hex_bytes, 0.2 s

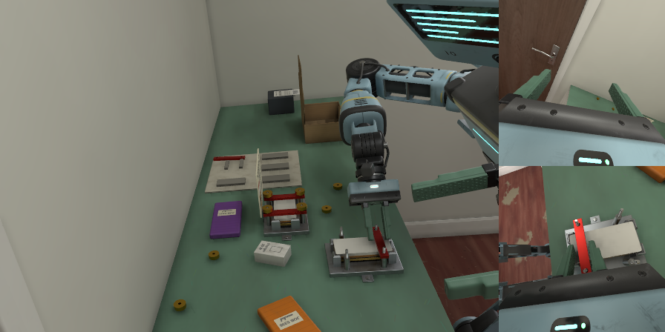R 226 627 892, -2 75 -66, -100 1 4, 26. L 157 276 384, -98 18 9, 4 -27 96, 110. Base. Camera 1506, -5 43 90, 99 11 0

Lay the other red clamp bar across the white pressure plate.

8AF8386C37B580A856C37800800800800800800000800800800
